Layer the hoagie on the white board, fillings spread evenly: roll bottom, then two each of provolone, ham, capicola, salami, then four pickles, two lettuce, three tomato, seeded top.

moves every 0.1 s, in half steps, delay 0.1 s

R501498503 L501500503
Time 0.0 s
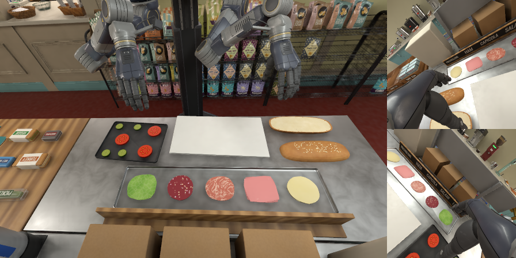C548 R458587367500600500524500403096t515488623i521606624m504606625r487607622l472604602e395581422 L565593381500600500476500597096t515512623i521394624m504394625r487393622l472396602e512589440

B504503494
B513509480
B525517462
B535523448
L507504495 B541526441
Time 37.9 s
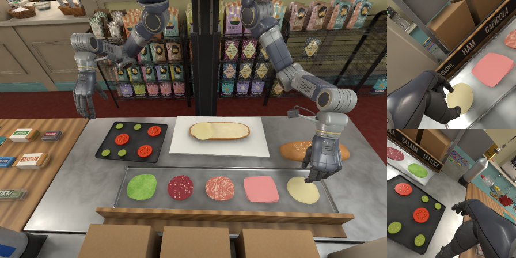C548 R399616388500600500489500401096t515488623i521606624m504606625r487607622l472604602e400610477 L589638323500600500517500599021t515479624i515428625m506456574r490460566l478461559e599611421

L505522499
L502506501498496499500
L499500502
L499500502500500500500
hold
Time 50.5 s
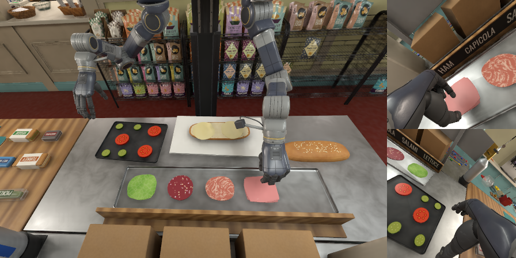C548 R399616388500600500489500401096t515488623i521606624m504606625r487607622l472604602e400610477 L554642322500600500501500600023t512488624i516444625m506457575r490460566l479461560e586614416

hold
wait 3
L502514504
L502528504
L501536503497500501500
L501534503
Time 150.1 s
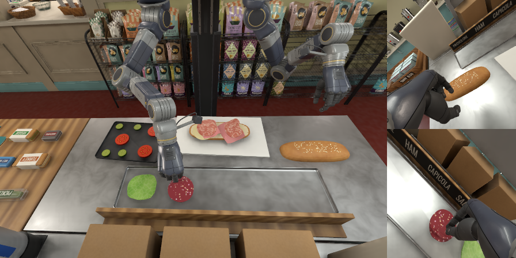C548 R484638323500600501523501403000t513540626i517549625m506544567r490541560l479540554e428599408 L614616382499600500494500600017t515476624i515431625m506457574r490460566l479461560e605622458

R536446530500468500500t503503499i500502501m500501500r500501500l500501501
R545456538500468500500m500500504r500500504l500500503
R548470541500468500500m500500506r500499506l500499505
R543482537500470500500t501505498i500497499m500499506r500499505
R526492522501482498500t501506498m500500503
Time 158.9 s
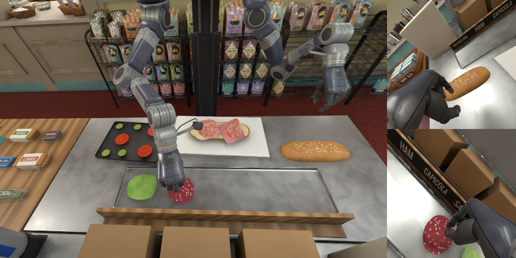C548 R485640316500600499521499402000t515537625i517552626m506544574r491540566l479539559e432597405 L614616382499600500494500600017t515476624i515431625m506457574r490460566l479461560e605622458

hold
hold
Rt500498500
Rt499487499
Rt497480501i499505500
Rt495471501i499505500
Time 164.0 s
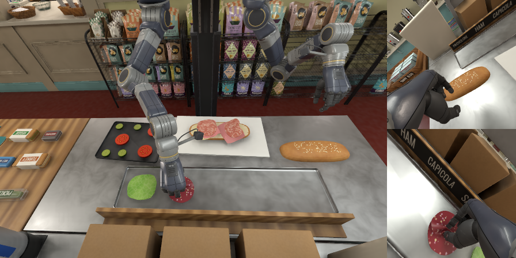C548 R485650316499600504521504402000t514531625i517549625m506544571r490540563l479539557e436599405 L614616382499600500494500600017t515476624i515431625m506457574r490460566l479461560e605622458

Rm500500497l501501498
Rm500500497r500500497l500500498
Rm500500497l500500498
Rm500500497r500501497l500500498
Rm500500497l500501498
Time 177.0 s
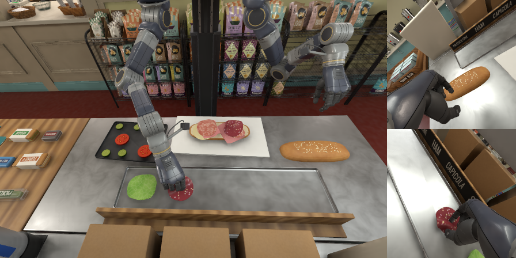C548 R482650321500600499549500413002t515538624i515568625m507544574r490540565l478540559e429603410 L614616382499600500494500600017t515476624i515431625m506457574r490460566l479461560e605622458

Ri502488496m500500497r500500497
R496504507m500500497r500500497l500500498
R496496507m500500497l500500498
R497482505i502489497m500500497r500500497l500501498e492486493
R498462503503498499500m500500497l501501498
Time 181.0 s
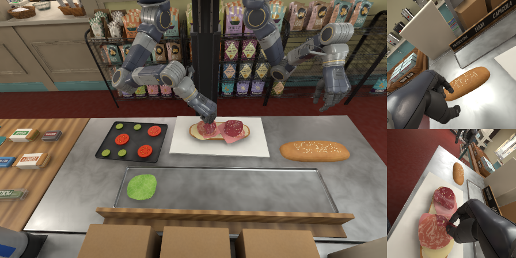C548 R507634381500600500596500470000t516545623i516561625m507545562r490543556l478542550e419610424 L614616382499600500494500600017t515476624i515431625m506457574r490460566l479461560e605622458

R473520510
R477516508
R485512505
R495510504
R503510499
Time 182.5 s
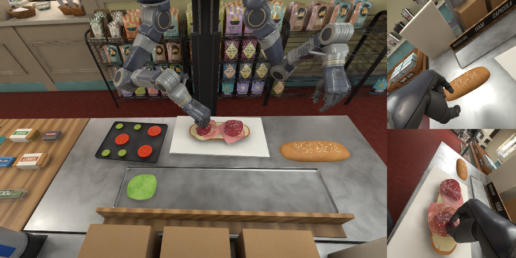C548 R502640382500600499596500470000t516544623i516561625m507545563r490542557l478541551e417613430 L614616382499600500494500600017t515476624i515431625m506457574r490460566l479461560e605622458

R491500504t499482501i499508501m499499506l501498506
R491500504r500500502l500499504
R494500503t500496500m500500502r500500502
R494496503m500500502r500500502
R494486503m500500502r500500502l500500501
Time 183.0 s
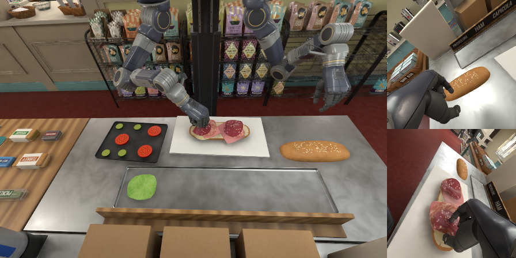C548 R501640383500600499596500471017t515525624i515569625m506543571r490541563l479539559e416614431 L614616382499600500494500600017t515476624i515431625m506457574r490460566l479461560e605622458

R496470502m500500502r500500502
R499452502m500500502
R500442500e493470468
R501460503m500501501
hold
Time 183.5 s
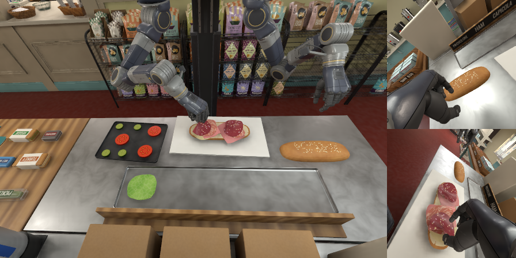C548 R500630383500600499596500470017t515525625i515569625m506543574r490540566l478539560e415609426 L614616382499600500494500600017t515476624i515431625m506457574r490460566l479461560e605622458

hold
hold
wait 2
R500500500
hold
R499500502
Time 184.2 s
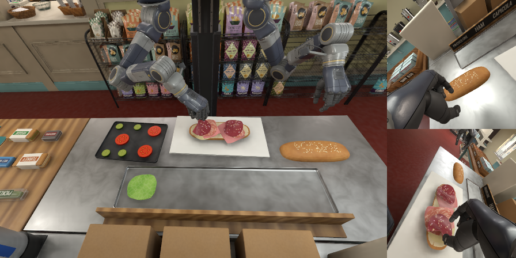C548 R500629383500600500596500471017t515525625i515569625m506544574r490540566l478539560e415609426 L614616382499600500494500600017t515476624i515431625m506457574r490460566l479461560e605622458

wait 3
Rt500496501i499505501
Rt500485502i499517502
Rt500473501i500525501
Rt501471498i501529497
Rt500477496i501520496
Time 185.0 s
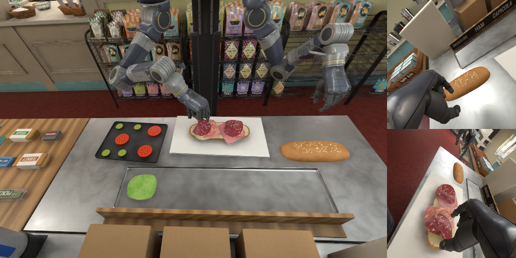C548 R500629383500600499596500471054t515500626i515595627m506544574r490540566l478539560e415609426 L614616382499600500494500600017t515476624i515431625m506457574r490460566l479461560e605622458

Rt500488497
hold
hold
hold
R481492505t500511502i500488502
R459486507t500516501i500483499
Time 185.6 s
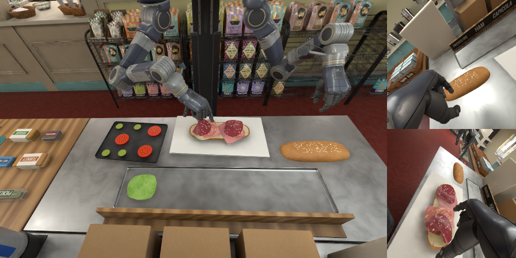C548 R500629383500600500596500471071t515488623i515605624m506544574r490540566l478539560e415609426 L614616382499600500494500600017t515476624i515431625m506457574r490460566l479461560e605622458

R438490508500502500500t500514499i500484496
R420496511t500510495i500488488
R404498514500502500500t501509488i501489484e462506566
R397500514t501511484i500496492e463502571
R396500516502502501500t500505491i501497494e469502570
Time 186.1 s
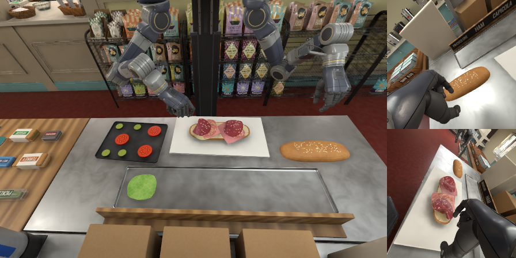C548 R479628385500600499595500469036t516510617i516579611m506544574r490540566l478539560e407610439 L614616382499600500494500600017t515476624i515431625m506457574r490460566l479461560e605622458

R394500515t500504493e475500567
R394500515500502500500t499503500i500496498m500500499l501500499e480498562
R395500513500502500500t500502497i500499499m499500500l501500500e481494556
R395500513502502501500
R397506514502502501500m500500501
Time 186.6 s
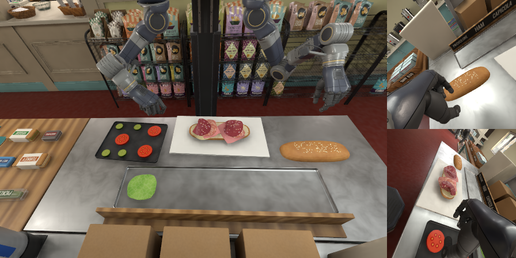C548 R450628389501600499595499467028t516517608i516577608m506544574r490540566l479539559e401610457 L614616382499600500494500600017t515476624i515431625m506457574r490460566l479461560e605622458

R403524516
R414546513502502501500
R439564509e512512532
R465570505499502502500e516516525
R484560504499502502500
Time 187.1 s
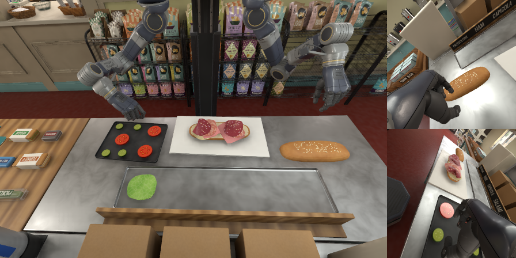C548 R428639392501600500594499466029t516517607i516577607m506544575r490540566l479539560e401612469 L614616382500600500494500600017t515476624i515431625m506457574r490460566l479461560e605622458

R495546501
R499524502
hold
hold
hold
hold
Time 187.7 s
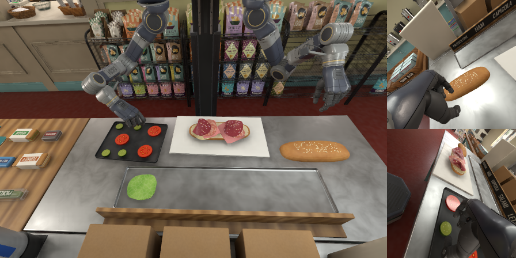C548 R427647392500600500594500465029t516517607i516577607m506544575r490540566l479539560e404615471 L614616382500600500494500600017t515476624i515431625m506457574r490460566l479461560e605622458

hold
R502498501
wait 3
R501510503
R501524503
R499532502502502501500
R499532502501502503500
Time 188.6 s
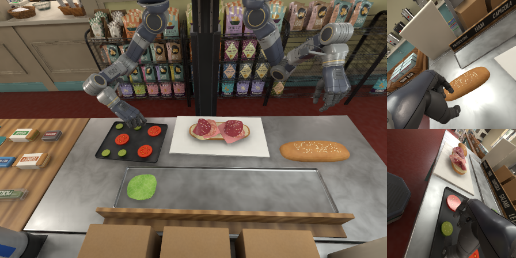C548 R427651392500600500594500465029t516517607i516577607m506544575r490540566l479539560e406616472 L614616382500600500494500600017t515476624i515431625m506457574r490460566l479461560e605622458

R501524503
R501514503
R499506502
hold
hold
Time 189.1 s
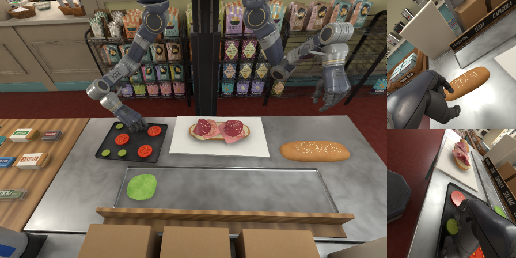C548 R427655392499600500593501464029t516517607i516577607m506544575r490540566l479539560e407618472 L614616382499600500494500600017t515476624i515431625m506457574r490460566l479461560e605622458

R499504502
R499506502i499501501
Rt500499500
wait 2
Rt501505500i500496501
hold
Ri501496501
Rt500503500i500496501
Rt500502500
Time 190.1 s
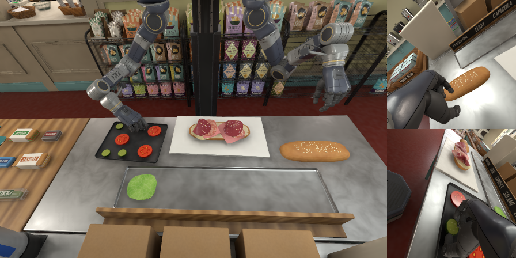C548 R428655392499600500593501464023t517521606i517574607m506544575r490540566l479539560e407618472 L614616382499600500494500600017t515476624i515431625m506457574r490460566l479461560e605622458

hold
Rt500499499i500499500m500500499r500500499l500500499
Rt500500499i500498500m500500497r500500497l500500498
R496502502l500500497
R498496503t500501500m500500497r500500497
R499484502i500498501m500500497r500501498l500501498
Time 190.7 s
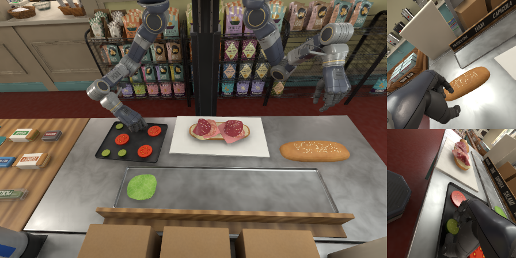C548 R427655392499600500593501464020t516522605i517570606m506544572r490540563l479539557e407618472 L614616382499600500494500600017t515476624i515431625m506457574r490460566l479461560e605622458

R499472502t500501500m500500497r500501498
R499458502t500502500i500498500l500501499e481482493
R501444503i500498500e475476490
R501452503
R502476501
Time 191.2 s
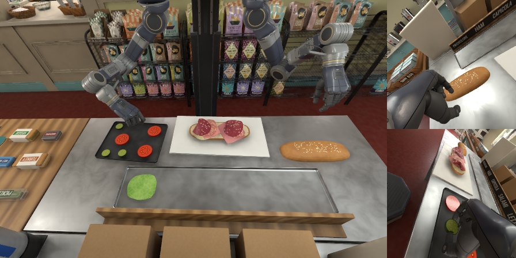C548 R427645392499600500593501464018t516524606i517569607m506544569r490541561l479540555e404614471 L614616382500600500494500600017t515476624i515431625m506457574r490460566l479461560e605622458

Rm500500501r500500501l500500501
Rm500500502
R499500502r500499502l501499502
Rm500500502r500499502
hold
R499500502m500500502r500500501l500500501
Ri500499500r500500501
R499500502
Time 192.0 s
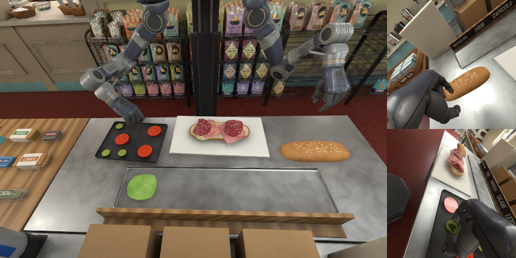C548 R427644392499600500593501464017t516524606i517569608m506544572r490540564l479539558e403613471 L614616382500600500494500600017t515476624i515431625m506457574r490460566l479461560e605622458

hold
hold
R503474502500504500500r500500501
R512448500500508500500
R538438499500512500500l500500501
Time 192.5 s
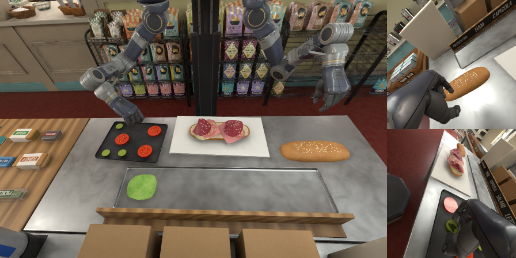C548 R427642392499600500593501463017t516524606i517569608m506544573r490540564l479539558e402613471 L614616382500600500494500600017t515476624i515431625m506457574r490460566l479461560e605622458

R565444496500516500500
R590466492500518500500e504506477
R603490490500518500500e513514473
R607498490500518500500e519518467
R607498490498518499500e520518461
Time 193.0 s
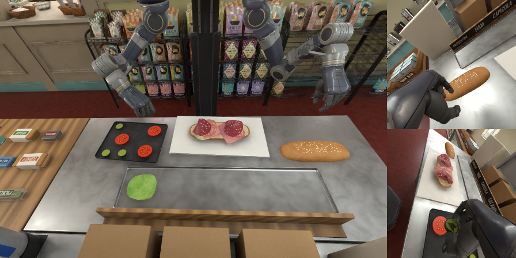C548 R449631390499600501586502449017t516524606i517569608m506544573r490540565l479539559e404614463 L614616382500600500494500600017t515476624i515431625m506457574r490460566l479461560e605622458

R609500491498516499500e523516453
R609500491499516497500e526512443
R607500490499518497500
R607500490500518500500m500500501
R607498490500518500500
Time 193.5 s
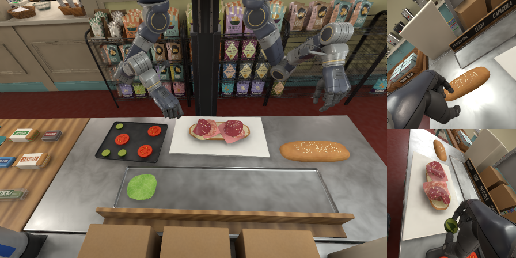C548 R476631387499600501577501437017t516524606i517569608m506544573r490540565l479539559e409617451 L614616382500600500494500600017t515476624i515431625m506457574r490460566l479461560e605622458

R607498490498518499500
R606498492498518499500
R606500492498518499500e564490417
R607500490498518499500e572484419
R607500490499516497500e581482427
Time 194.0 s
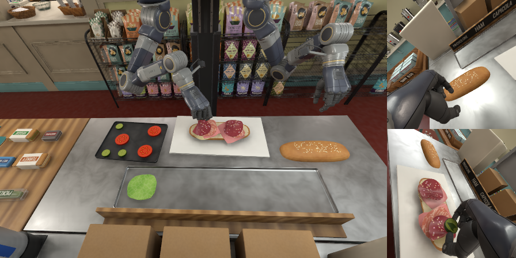C548 R506631384499600501566501425017t516524606i517569608m506544574r490540565l479539559e424616427 L614616382500600500494500600017t515476624i515431625m506457574r490460566l479461560e605622458

R607498490499516497500e588480435
R606500492498516499500e592478445
R598514494498510499500e584480463
R586530494e568488479
R558544496
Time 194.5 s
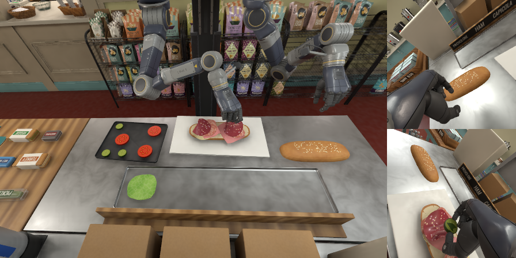C548 R535632381499600500555501416017t516524606i517569608m506544574r490540565l479539559e448611411 L614616382499600500494500600017t515476624i515431625m506457574r490460566l479461560e605622458

R529550498
R507540500
R499526502
hold
hold
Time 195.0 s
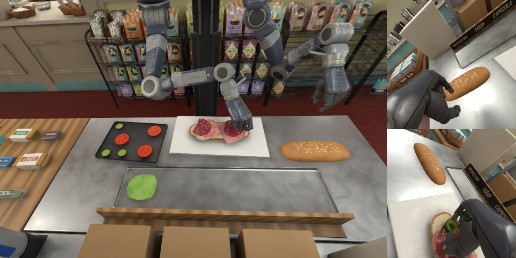C548 R544643380500600500555500416017t516524606i517569608m506544574r490540565l479539559e454613412 L614616382499600500494500600017t515476624i515431625m506457574r490460566l479461560e605622458

R499498502
hold
hold
Rt500499501i500501500
Rt500496501i500504500
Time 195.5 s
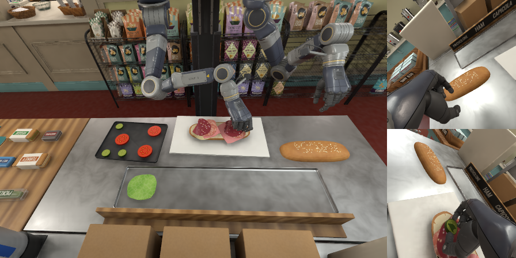C548 R544643380500600500555500416017t516524606i517569608m506544574r490540565l479539559e453613412 L614616382499600500494500600017t515476624i515431625m506457574r490460566l479461560e605622458

Rt499493501i499507500m500500501r500500501
Rt499493500i499507499
hold
Rt500498500i500502500
hold
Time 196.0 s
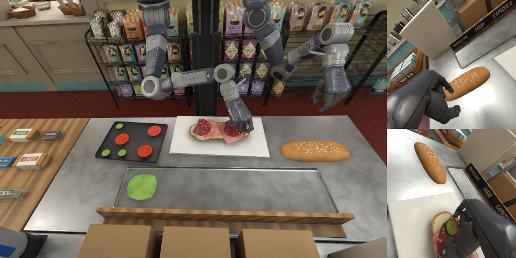C548 R544643380500600500555500416030t516516607i516577608m506544574r490540566l479539559e453613412 L614616382499600500494500600017t515476624i515431625m506457574r490460566l479461560e605622458

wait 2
R496480500500498500500
R491460499500496500500
R470452496500494500500
R445454491500492500500e456488496
R420470486500490500500e432498509
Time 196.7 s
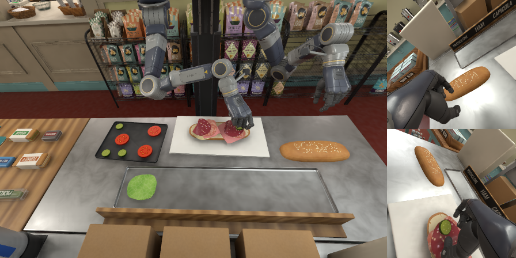C548 R539635379500600500558500418030t516516607i516577608m506544574r490540566l479539559e449610410 L614616382499600500494500600017t515476624i515431625m506457574r490460566l479461560e605622458

R403490483500490500500e421512528
R396500484500492500500e420516542
R396500484500492500500
R397498482502490501500
R397498482502490501500
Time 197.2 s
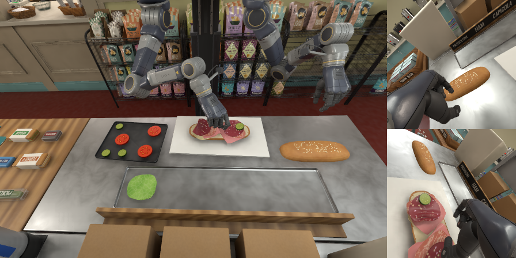C548 R513633374500600500565500424030t516516607i516577608m506544574r490540566l479539559e428614422 L614616382499600500494500600017t515476624i515431625m506457574r490460566l479461560e605622458

R397500482500490500500e440502548
R397500482500492500500e445498547
R397498482500492500500e453494545
R397498482500490500500
R396500479500490500500
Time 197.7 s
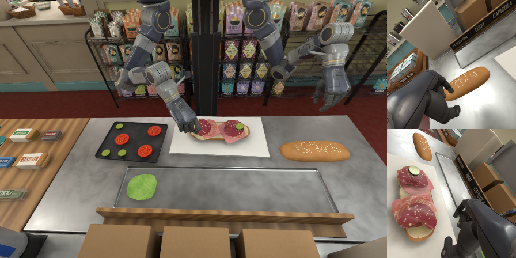C548 R488633369501600500570500429030t516516607i516577608m506544574r490540566l479539559e416614433 L614616382499600500494500600017t515476624i515431625m506457574r490460566l479461560e605622458

R396500479502492501500
R397500482501492503500
R397498482499490502500e469482521
R397498482500490500500e470478515
R397500482500492500500e474478508
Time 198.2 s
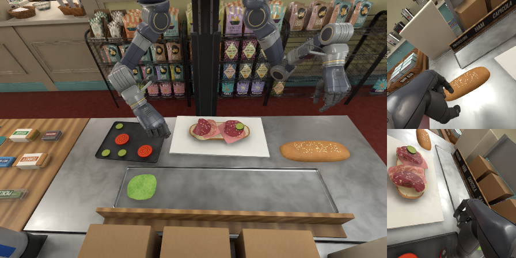C548 R460633363500600500576500435030t516516607i516577608m506544574r490540566l479539559e407612442 L614616382499600500494500600017t515476624i515431625m506457574r490460566l479461560e605622458

R400500481500492500500
R400502481499490502500
R402512482499490502500
R407526485500490500500
R428544489500492500500
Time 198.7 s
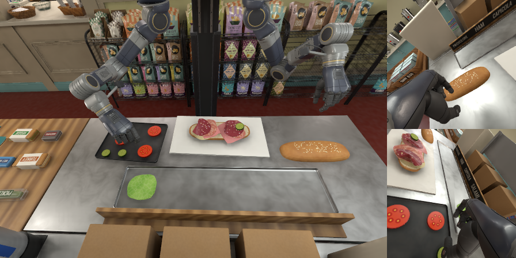C548 R432634358500600500582500442030t516516607i516577608m506544574r490540566l479539559e401606443 L614616382499600500494500600017t515476624i515431625m506457574r490460566l479461560e605622458

R452558491500492500500e501496494
R476556498499492502500
R490542501499494502500
R499522502
R502506501
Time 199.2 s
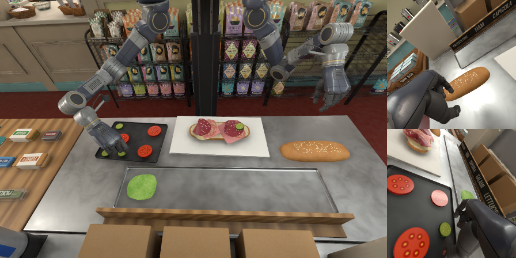C548 R420648356500600500586500449030t516516607i516577608m506544574r490540566l479539559e402606442 L614616382500600500494500600017t515476624i515431625m506457574r490460566l479461560e605622458

hold
hold
R499498502
hold
hold
R500496500
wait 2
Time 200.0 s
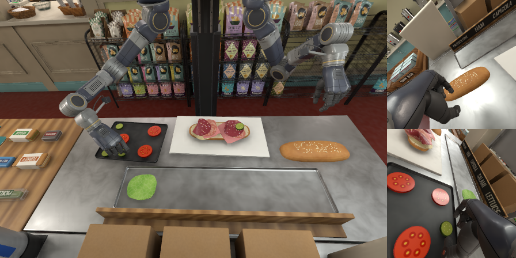C548 R420648356500600500586500449030t516516607i516577608m506544574r490540566l479539559e402606441 L614616382500600500494500600017t515476624i515431625m506457574r490460566l479461560e605622458

hold
R501512503
R500524500
R500532500501498503500
R502532501
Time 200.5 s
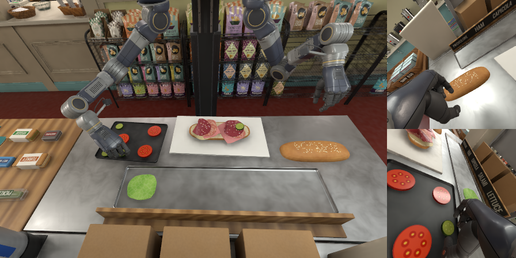C548 R420652355499600500586501449030t516516607i516577608m506544574r490540566l479539559e403607441 L614616382500600500494500600017t515476624i515431625m506457574r490460566l479461560e605622458

R501524503
R499514502
R499508502
hold
hold
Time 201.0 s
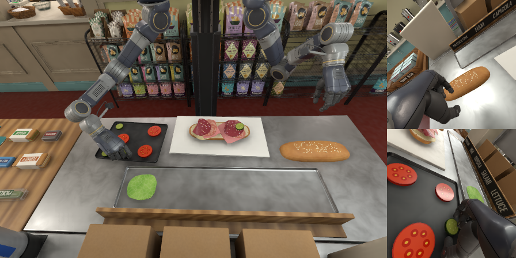C548 R420655355499600500586501449029t516516607i516577607m506544574r490540566l479539559e404608441 L614616382499600500494500600017t515476624i515431625m506457574r490460566l479461560e605622458

Rt501504500i500496501
Rt501505500
Ri500495501
R498508503t501504500i501496501
hold
hold
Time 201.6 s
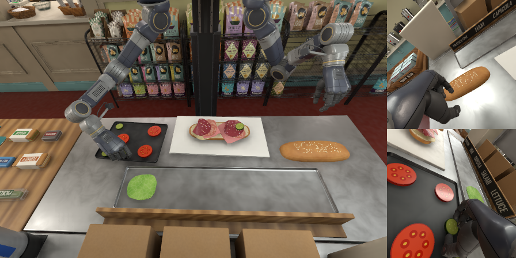C548 R420655355499600500586501449021t517522606i517572607m506544574r490540566l479539559e404608441 L614616382499600500494500600017t515476624i515431625m506457574r490460566l479461560e605622458

Rt500499500m500500499
Ri500498500m500500497r500500498l500500498
Rt500499500r500500497
R497502505t500501499i500498500m500500497l500500497
R497492505t500501500i500498501m500500497r500500497
R498480503m500500497l500501498
R499464502t500502500i500498500r500501498
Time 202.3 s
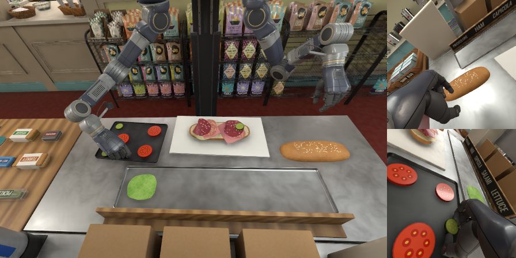C548 R420655355499600501586501449020t517522606i517570607m506544570r490540562l478539556e404608441 L614616382500600500494500600017t515476624i515431625m506457574r490460566l479461560e605622458

R499448502i500498500e484480495
R501444503e482476494
R501462503
R502486501m500500501r500500501l501500501
Rm500500502l501499501
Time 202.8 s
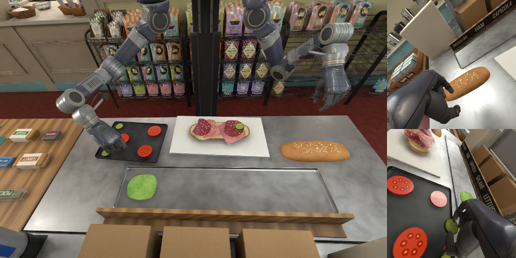C548 R420644355499600501586501449018t517523606i517569608m506544569r490541561l478540555e401604441 L614616382500600500494500600017t515476624i515431625m506457574r490460566l479461560e605622458

Rr500500502l501499502
Rm500500502
Rm500500502r499500502
R501500503l500500501
hold
Rm500500501l500500501
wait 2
R503474502500504500500r500499501
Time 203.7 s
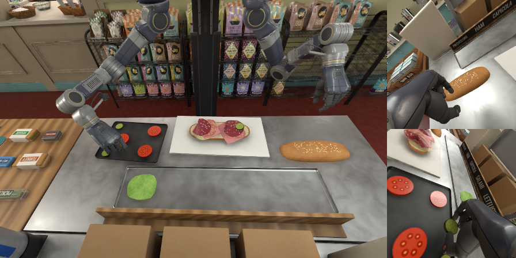C548 R420644355499600501586501449018t517524606i517569608m506544573r490541564l479539558e401604441 L614616382500600500494500600017t515476624i515431625m506457574r490460566l479461560e605622458

R511448504500508500500
R533436510500510500500
R560442516500512500500
R583464520500512500500e504512509
R598488522500512500500e511520509
